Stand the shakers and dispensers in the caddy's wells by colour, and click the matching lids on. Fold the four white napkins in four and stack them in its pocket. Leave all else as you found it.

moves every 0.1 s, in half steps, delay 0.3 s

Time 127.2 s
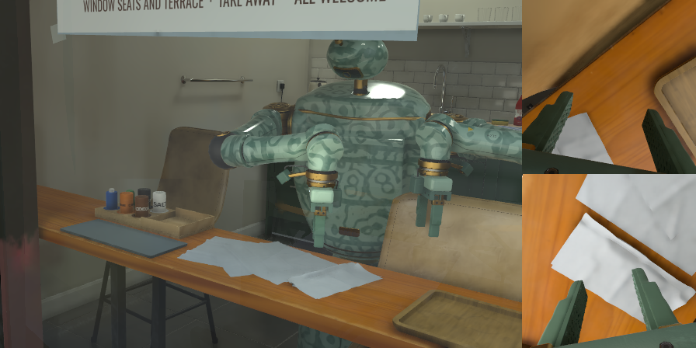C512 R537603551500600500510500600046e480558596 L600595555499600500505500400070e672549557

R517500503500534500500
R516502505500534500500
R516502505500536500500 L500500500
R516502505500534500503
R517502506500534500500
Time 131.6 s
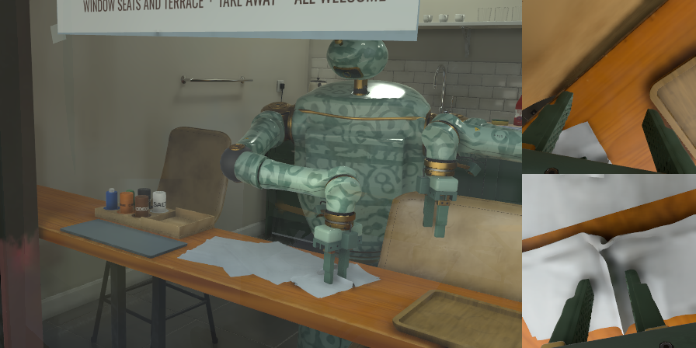C512 R547626554500600500578500563033e487567595 L600595555500600500504500400070e672548557

R499504502500500500495
hold
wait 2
R501504503500500500495
hold
hold
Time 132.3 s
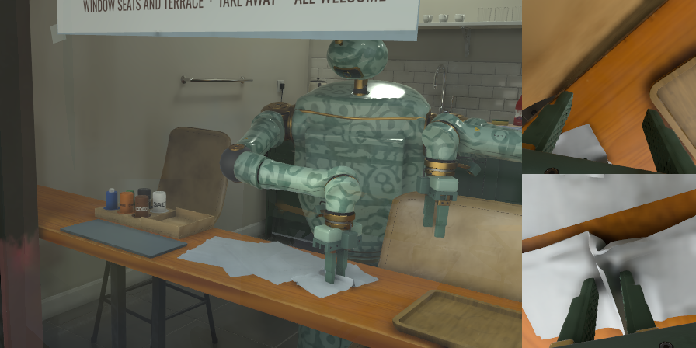C512 R547626554500600499578500563023e487567595 L600595555500600500504500400070e672548557

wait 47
R499504502502498501495
hold
R500504500500500500497
hold
R501504503500500500497
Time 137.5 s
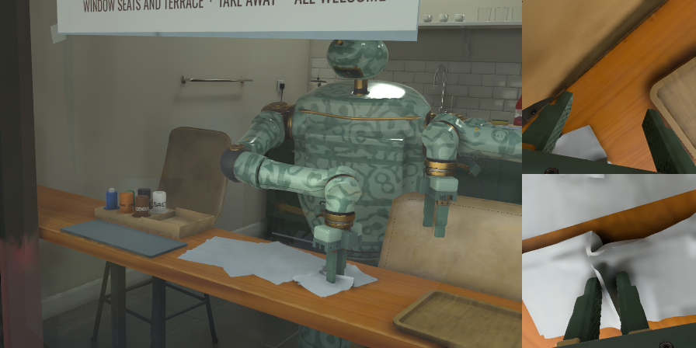C512 R547626554500600500578500563013e487567595 L600595555500600500504500400070e672548557

hold
hold
hold
R499504502503500499495
hold
R500504500500500500500
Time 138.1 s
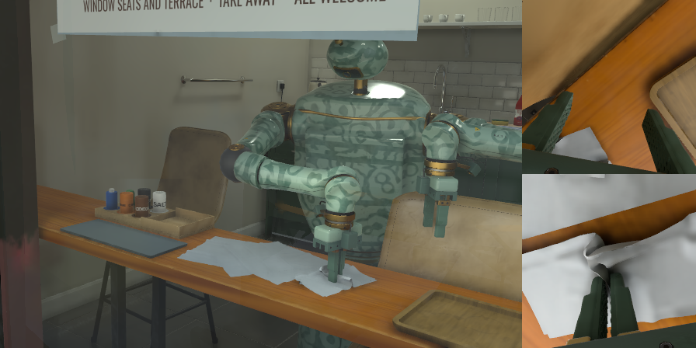C512 R547626554500600499578501563005e487567595 L600595555500600500504500400070e672548557

hold
hold
hold
hold
hold
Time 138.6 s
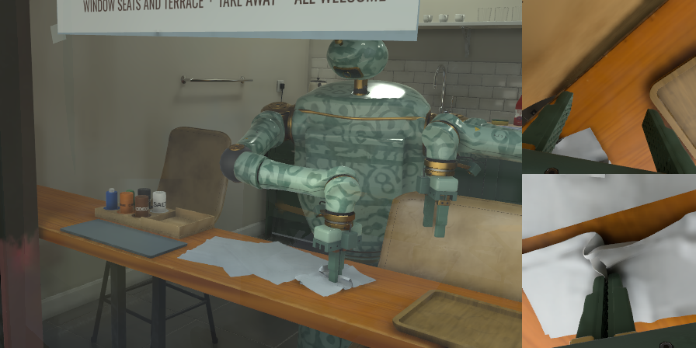C512 R547626554500600500578500563002e487567595 L600595555500600500504500400070e672548557

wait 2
R499492502
R501480503
R502470501
R502466501
R500462500
R500456500
R500452500
R502450501
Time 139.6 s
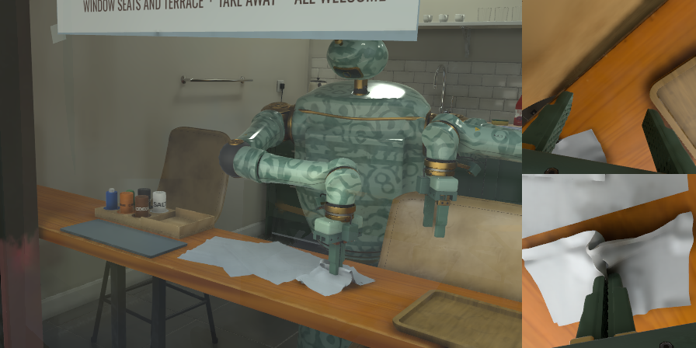C512 R547621554500600500578500563002e486563594 L600595555500600500504500400070e672548557

R502452501
R502452501
R500452500
R499454502
R499470502
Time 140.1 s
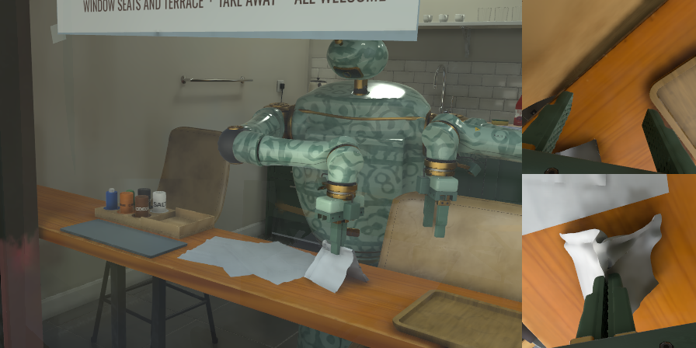C512 R547607554500600500578500563002e485552593 L600595555500600500504500400070e672548557

hold
hold
hold
hold
hold
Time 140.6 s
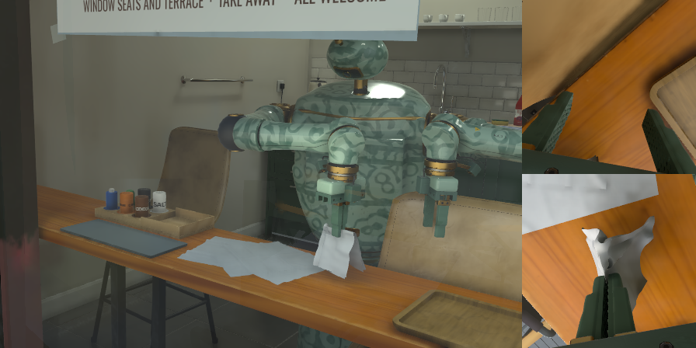C512 R547600554500600500578500563002e485547593 L600595555500600500504500400070e672548557

hold
hold
hold
hold
hold
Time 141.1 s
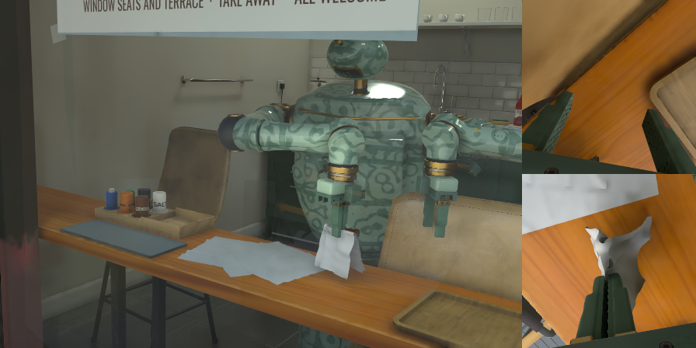C512 R547600554500600500578500563002e485547593 L600595555500600500504500400070e672548557

hold
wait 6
R484484511498498499500e481498507
R464470520498496499500e462488517
R454464526500494500500e455480520
R454466530
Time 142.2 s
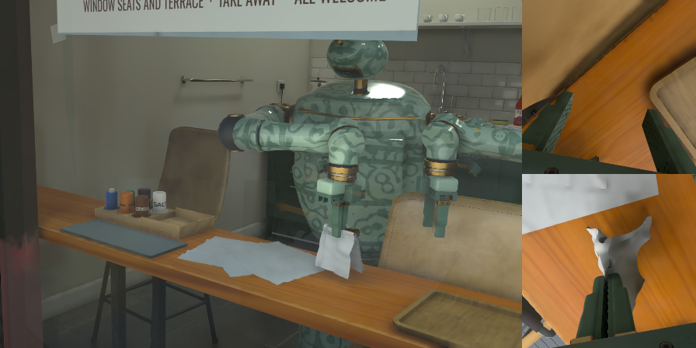C512 R547600554500600500578500563002e485547593 L600595555500600500504500400070e672548557

R439478543503496499500
R423490558504494498500
R412496568504492498500
R413498571505492499500e421506569
R414498569505494499500e426508576
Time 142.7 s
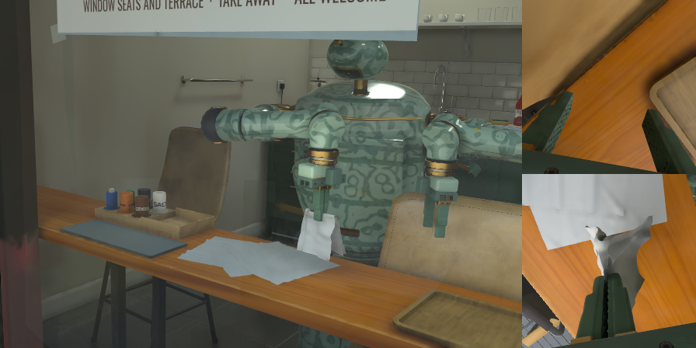C512 R535592561501600500575500566002e472543600 L601595555500600500504500400070e672548557

R414498569505494499500e431506582
R414498569504494500500e437504588
R414498569504494500500e443506594
R414498569505494499500
R414498569505494499500
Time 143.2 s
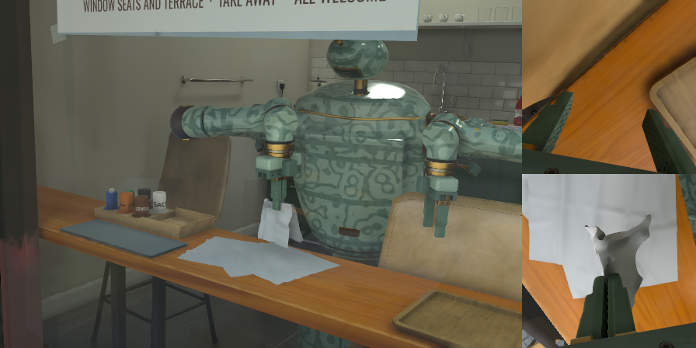C512 R511591580503600502571496570002e450545620 L600595555500600500504500400070e672548557

R414498569505494499500
R414498569505492499500
R411498570505492499500
R415498570505494499500
R431498568507494497500
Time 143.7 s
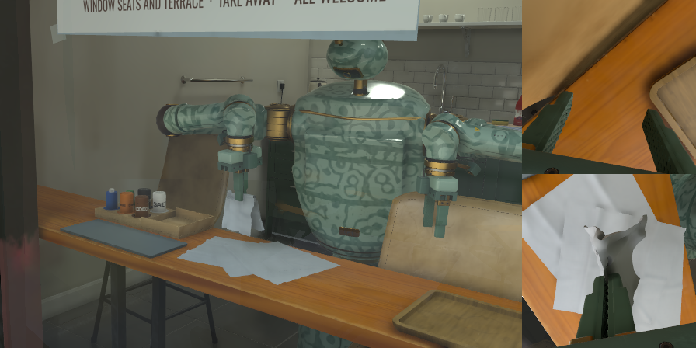C512 R486591599505600506566492574002e436547654 L600595555500600500504500400070e672549557

R444498565508494495500
R452498564508496495500
R453500565508496495500
R453500565508494495500
R454500564508494495500
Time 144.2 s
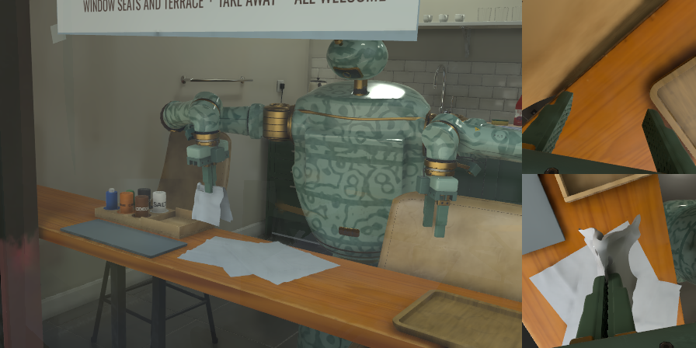C512 R468591615508599510562487577002e436546676 L600595555500600500504500400070e672549557

R454498564508496495500
R456498565507496497500
R471502567507496497500
R485506571507496497500
R494508571504496498500
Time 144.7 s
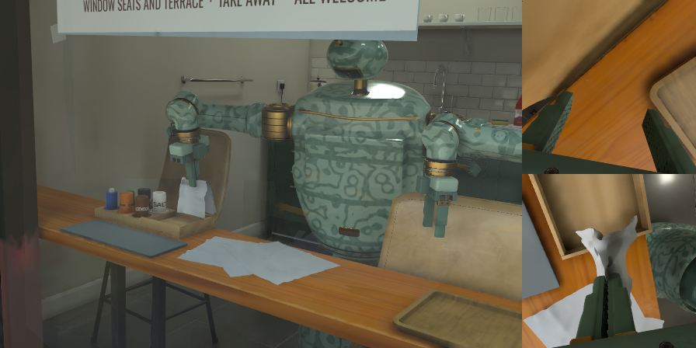C512 R454590633512598517558479579002e442545698 L600595555500600500504500400070e672548557

R495508570504496498500
R495506570505498496500
R496510565505498496500e540486550
R502524548e532486536
R508534526
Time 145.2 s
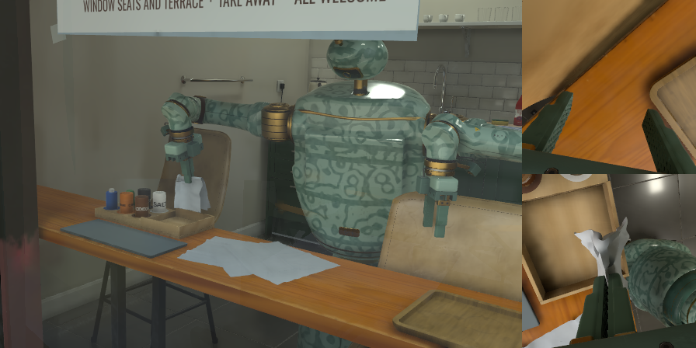C512 R450592650514597521554475580002e450543711 L600595555500600500504500400070e672548557

R505524510
hold
hold
hold
hold
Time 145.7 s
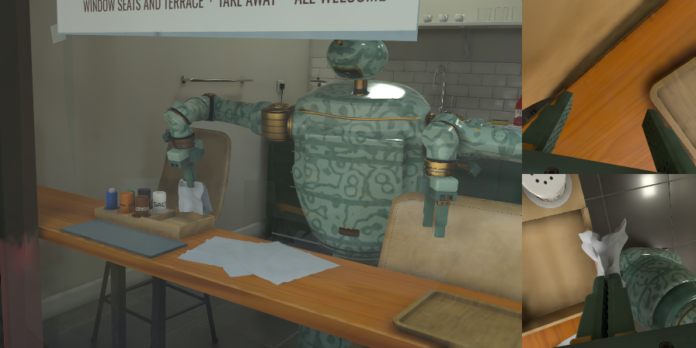C512 R451598661515596523553472580002e457542720 L600595555500600500504500400070e672549557

hold
hold
hold
hold
hold
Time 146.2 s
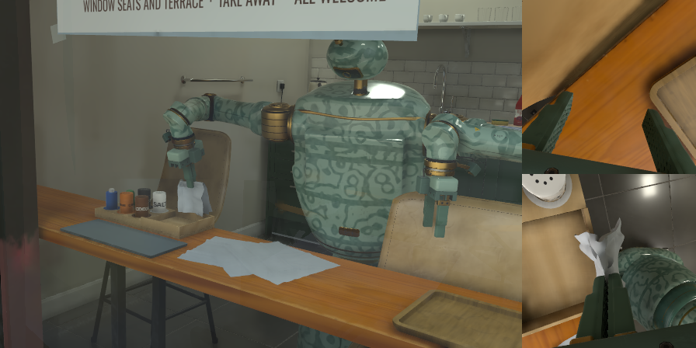C512 R451598661515596523553473580002e457542720 L600595555500600500504500400070e672548557

hold
hold
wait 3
R499510497
R496522495
R494526494
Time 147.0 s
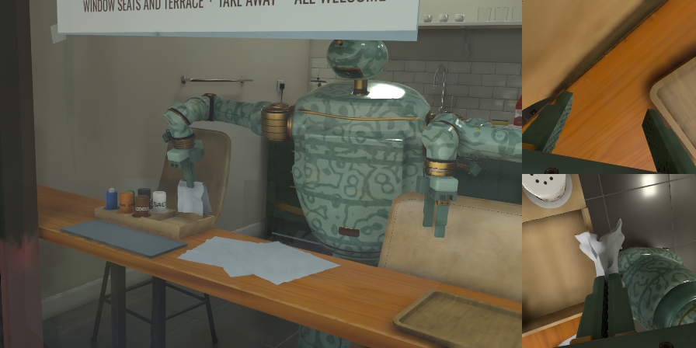C512 R451598661515596523553473580002e457542720 L600595555500600500504500400070e672548557

R494524491
R492520486500500500500
R488516481503500499500
R485516479
R486516477501500498500
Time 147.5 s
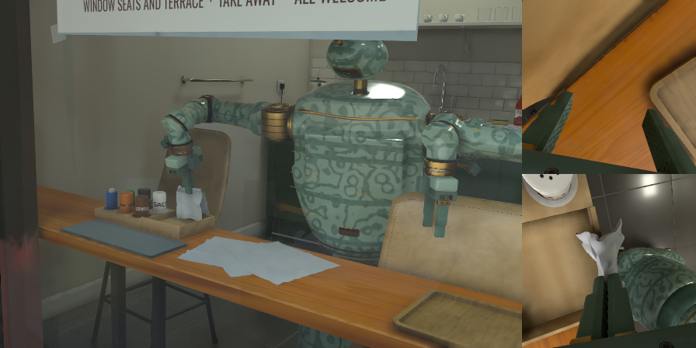C512 R450603659515596523553473580002e455543718 L600595555500600500504500400070e672548557

R486516477501500498500
R484518476504500498500
R486518477
R485520479504500498500
R486520480
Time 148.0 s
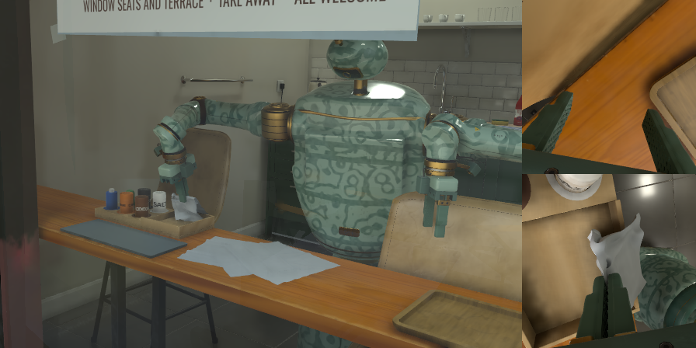C512 R445609653517595525553470579002e448545709 L600595555500600500504500400070e672548557

R486520480504500498500
R488518481504498498500
R488518481
R490518485501500498500
R491516488
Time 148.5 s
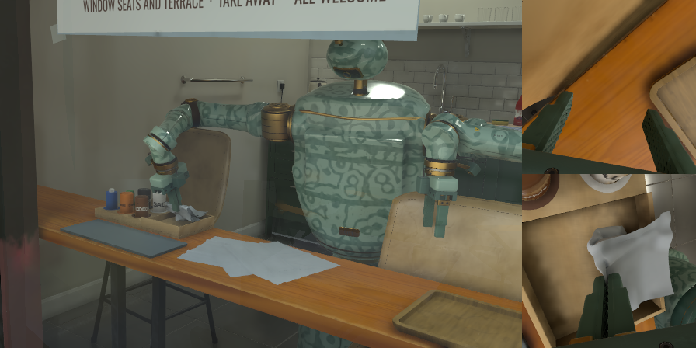C512 R442614647519594528552466578002e444546702 L600595555500600500504500400070e672548557

R491514488503500499500
R491512488
R493510489
R494510491
R494510491
